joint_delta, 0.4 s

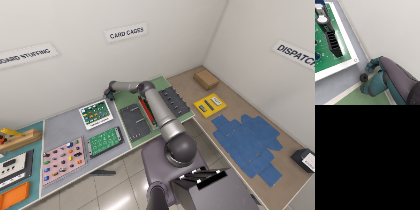R joints -8 89 48 39 -47 29 -12, 729 338 20, 0 0 -100, 71 71 0, 46, tips 15 16 125, 24 77 125, 6 77 125, -10 40 66, -21 39 59. Torso joints 806. Base. Camera 10 131 823, 52 -19 -84, -34 -94 0

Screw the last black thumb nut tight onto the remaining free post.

R497512500490501494494481t501513499i500490500m500490500r500500500l500500500 B500500500
